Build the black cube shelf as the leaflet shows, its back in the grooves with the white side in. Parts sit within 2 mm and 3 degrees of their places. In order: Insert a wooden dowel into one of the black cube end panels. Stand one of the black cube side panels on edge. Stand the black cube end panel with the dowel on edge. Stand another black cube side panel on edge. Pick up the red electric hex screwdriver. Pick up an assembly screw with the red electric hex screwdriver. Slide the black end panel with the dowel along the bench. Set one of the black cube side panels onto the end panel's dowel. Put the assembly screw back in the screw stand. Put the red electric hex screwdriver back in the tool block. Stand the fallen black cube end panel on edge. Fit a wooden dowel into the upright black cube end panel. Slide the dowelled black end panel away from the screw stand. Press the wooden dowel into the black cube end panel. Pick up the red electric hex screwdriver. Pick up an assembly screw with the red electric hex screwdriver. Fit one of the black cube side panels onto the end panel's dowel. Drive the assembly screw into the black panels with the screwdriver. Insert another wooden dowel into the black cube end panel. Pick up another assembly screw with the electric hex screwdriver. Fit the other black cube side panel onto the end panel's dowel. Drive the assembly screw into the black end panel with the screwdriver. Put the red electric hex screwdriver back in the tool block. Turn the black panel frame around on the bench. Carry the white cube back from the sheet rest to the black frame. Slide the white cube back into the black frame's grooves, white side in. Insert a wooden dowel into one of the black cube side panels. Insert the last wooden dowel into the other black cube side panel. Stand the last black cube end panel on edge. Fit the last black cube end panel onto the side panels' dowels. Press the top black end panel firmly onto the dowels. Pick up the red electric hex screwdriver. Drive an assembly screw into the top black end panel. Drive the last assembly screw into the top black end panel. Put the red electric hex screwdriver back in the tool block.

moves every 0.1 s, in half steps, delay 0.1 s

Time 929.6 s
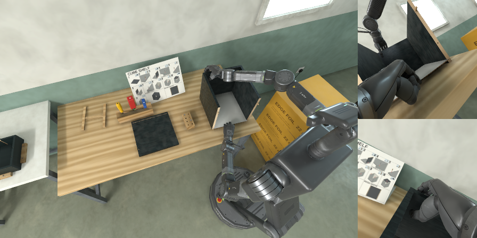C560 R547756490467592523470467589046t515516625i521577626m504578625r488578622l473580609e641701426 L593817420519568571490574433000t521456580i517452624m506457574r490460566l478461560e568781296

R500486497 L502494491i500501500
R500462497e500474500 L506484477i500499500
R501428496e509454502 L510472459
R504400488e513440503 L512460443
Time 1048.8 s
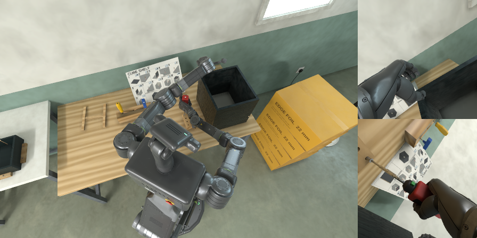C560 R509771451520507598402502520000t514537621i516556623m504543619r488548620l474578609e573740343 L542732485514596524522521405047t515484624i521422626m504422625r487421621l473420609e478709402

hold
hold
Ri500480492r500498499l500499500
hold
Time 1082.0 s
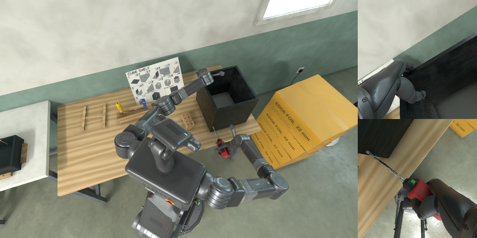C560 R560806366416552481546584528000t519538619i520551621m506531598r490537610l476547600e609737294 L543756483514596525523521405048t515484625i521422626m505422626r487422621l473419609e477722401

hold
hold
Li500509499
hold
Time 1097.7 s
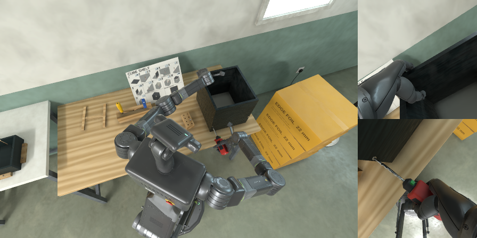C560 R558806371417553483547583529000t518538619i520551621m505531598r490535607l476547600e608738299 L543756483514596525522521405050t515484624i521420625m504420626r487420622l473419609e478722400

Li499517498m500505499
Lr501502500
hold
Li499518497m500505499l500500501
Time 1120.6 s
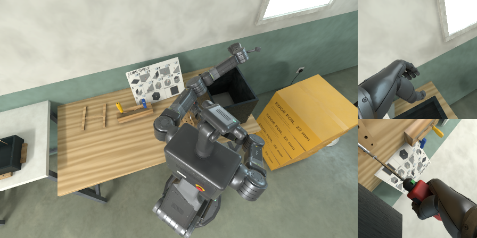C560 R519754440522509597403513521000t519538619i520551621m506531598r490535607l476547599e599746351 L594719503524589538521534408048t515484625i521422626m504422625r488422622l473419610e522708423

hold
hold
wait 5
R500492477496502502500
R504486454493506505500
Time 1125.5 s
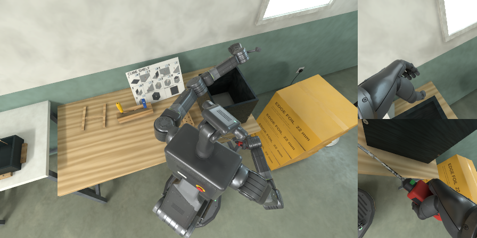C560 R607804370497597477530523593000t519538619i520551621m506531598r490535607l476547599e617769284 L594719502524589538520534408048t515484625i521422626m504422625r488422622l473419610e522708423

R553512491491530518500
R549510491492530517500
R546508494492530517500 L497508497
R542506495492530517500 L497522497499500502500
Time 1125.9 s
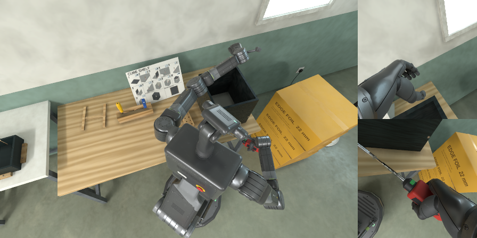C560 R617807368481594473545533583000t519538619i520551621m506531598r490535607l476547599e618768283 L594719502524589538520534408048t515484625i521422626m504422625r488422622l473419610e522708423

R539506496492530517500 L496540499496498502500
R537504496492530517500 L497550500495498503500
R535502498492530517500 L498556499495498503500
R531500500492530517500 L497556497495498503500
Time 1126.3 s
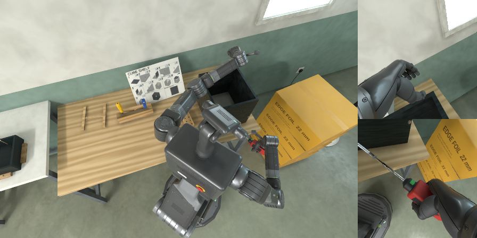C560 R624808368464589473556543571000t519538619i520551621m506531598r490535607l476547599e619768285 L594727502522591536521532408048t515484625i521422626m504422625r488422622l473419610e522711422

R529500503493530515500 L497556497495498503500
R523500506493532515500 L496554499495498503500
R518498509493532515500 L497556497495498503500
R515496510493530515500 L497556497496498505500
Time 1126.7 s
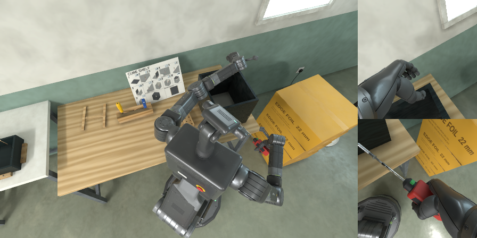C560 R629809369449583478564554555000t519538619i520551621m506531598r490535607l476547599e619768289 L594738502519592533521529407048t515484625i521422626m504422625r488422622l473419610e523715421

R513494513493528515500 L498556496
R510494516494526513500 L498554493499500502500
R505494519497520510500 L498546493
R501492524497516507500 L498536493
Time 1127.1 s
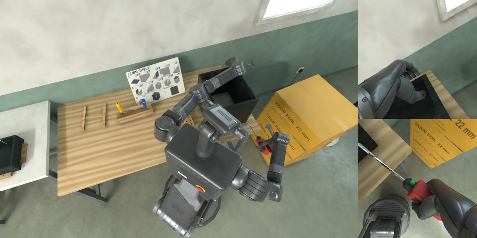C560 R631809372437577485567563540000t519538619i520551621m506531598r490535607l476547599e619768294 L595749501517593532521528406048t515484625i521422626m504422625r488422622l473419610e525719419

R500494523496512505500 L498526496
R501494518497510503500 L498518496
R500496510 L498508496
hold
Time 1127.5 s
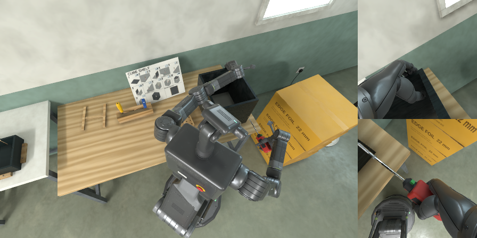C560 R631808376433574488567566534000t519538619i520551621m506531598r490535607l476547599e618767299 L595755501517593532521528406048t515484625i521422626m504422625r488422622l473419610e525722418

hold
L496498499
L496498499
hold
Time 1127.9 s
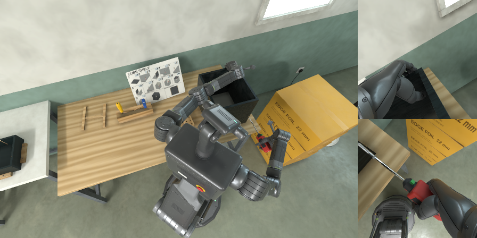C560 R632808376433574489567566534000t519538619i520551621m506531598r490535607l476547599e618767300 L595755501517593532521528406048t515484625i521422626m504422625r488422622l473419610e525723418

R497496500
R496496502
hold
hold
hold
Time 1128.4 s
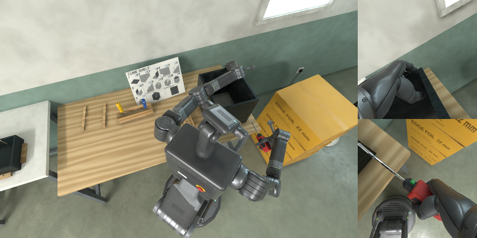C560 R631808376433574489567566534000t519538619i520551621m506531598r490535607l476547599e618767300 L595755501517593532521528406048t515484625i521422626m504422625r488422622l473419610e524723418

hold
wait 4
R496494502
R495492503 L495496496
R493490505 L495496496498500499500
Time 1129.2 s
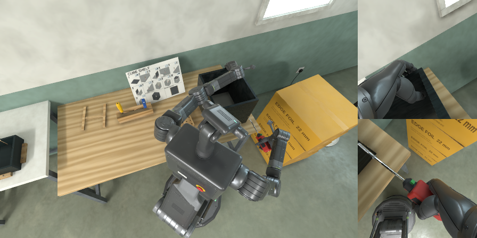C560 R631808377433574489567566534000t519538619i520551621m506531598r490535607l476547599e618767300 L595755501517593532521528406048t515484625i521422626m504422625r488422622l473419610e524723418

R493492505 L495498496
R493492505 L495498496
hold
hold
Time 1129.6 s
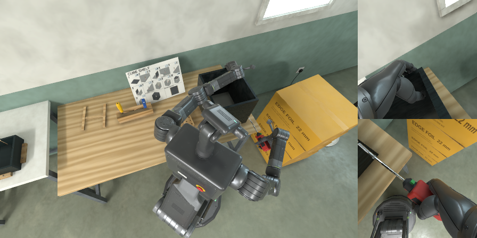C560 R630807378433574489567566534000t519538619i520551621m506531598r490535607l476547599e618767301 L595755500518593531521527406048t515484625i521422626m504422625r488422622l473419610e524723419

R497496500
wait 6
L498496496
hold
hold
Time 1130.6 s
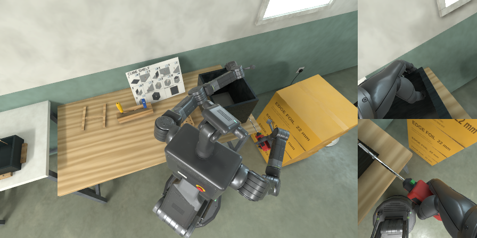C560 R630807378433574489567566534000t519538619i520551621m506531598r490535607l476547599e618767301 L595755500518593531521527406048t515484625i521422626m504422625r488422622l473419610e524723419

hold
L497498500
hold
hold
hold
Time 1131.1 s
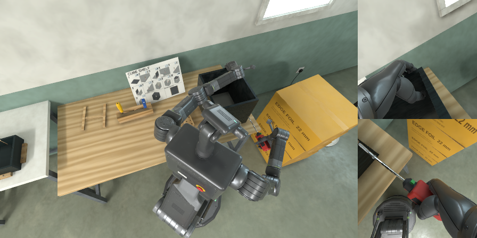C560 R630807378433574489567566534000t519538619i520551621m506531598r490535607l476547599e618767301 L595755500518593531521527406048t515484625i521422626m504422625r488422622l473419610e524723418

hold
R497494500
R496494502501502498500
R497494503
R496494505
R497494507
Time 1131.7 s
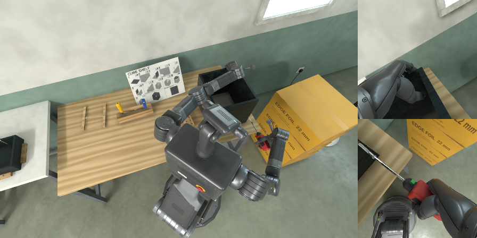C560 R630807378433574489568566533000t519538619i520551621m506531598r490535607l476547599e618768301 L595755500518593531521527406048t515484625i521422626m504422625r488422622l473419610e524723418

R495496509
R495496509
R494498511
R496498512
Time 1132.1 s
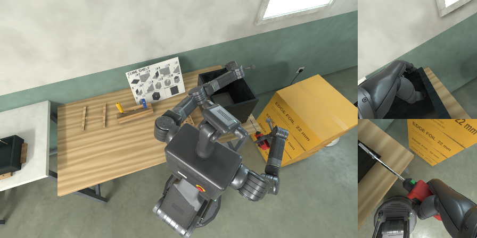C560 R629807380433574489568566533000t519538619i520551621m506531598r490535607l476547599e618767303 L595755500518593531521527406048t515484625i521422626m504422625r488422622l473419610e524723418

R496500512
R497500513
R497502510
R495502509
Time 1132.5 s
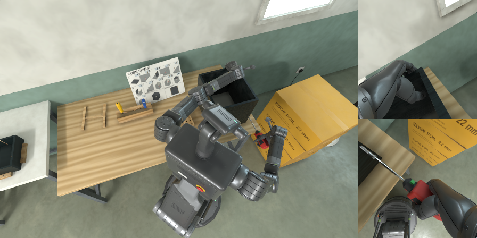C560 R629808382433574490568566533000t519538619i520551621m506531598r490535607l476547599e617767305 L595755500518593531521527406048t515484625i521422626m504422625r488422622l473419610e524723418

R497500507
hold
hold
hold
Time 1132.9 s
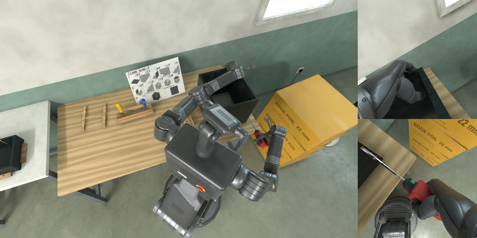C560 R629808384433574489568566533000t519538619i520551621m506531598r490535607l476547599e617767306 L595755500518593531521527406048t515484625i521422626m504422625r488422622l473419610e524723418

hold
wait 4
R497496500 L498498496
R496496499498498499500
L498498493
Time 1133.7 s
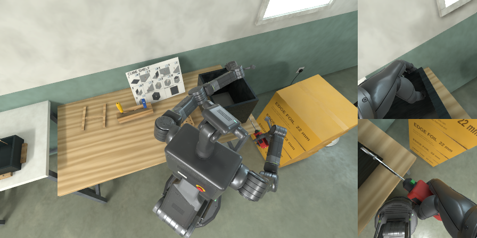C560 R629808384433574490568566534000t519538619i520551621m506531598r490535607l476547599e617767306 L595755500518593531521527406048t515484625i521422626m504422625r488422622l473419610e524723418

R497496500 L497498495
R497496503 L497500495
R496496505 L498500496
R495496506 L498500496
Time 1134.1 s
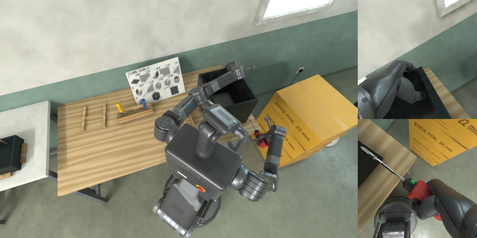C560 R629808384433574489567566533000t519538619i520551621m506531598r490535607l476547599e617767307 L595755499518593531521527406048t515484625i521421626m504422625r488422622l473419610e524724418

R495496509 L499500494
R495494509
R494494511 L499500494l500501500
R494494511500498500500 L501500493i500503499l500502500
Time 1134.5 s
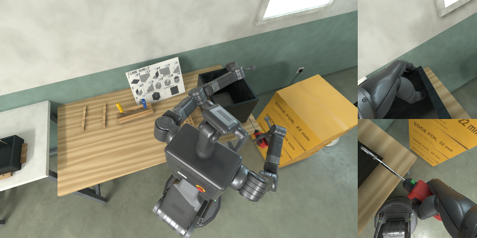C560 R629809384433574489568566533000t519538619i520551621m506531598r490535607l476547599e617767307 L595755499518593531521527406049t515484625i521420626m504421625r488422622l472418609e524724418

R494494511 Li500504499
R494494511 Ll500503500
R492494509 Li500505500
R492494509 Li500506500m501502500l500503500
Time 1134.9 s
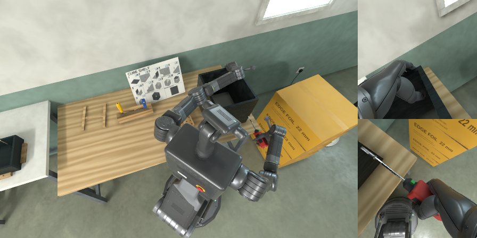C560 R629809384433574490567566533000t519538619i520551621m506531598r490535607l476547599e617767307 L595755499518593531521527406050t515484624i521419625m504421625r488422622l472418609e524724418

R492494509
R492494509 Li500507500l500503500
R492494509 Li501508500
R492494509 Lm500502500
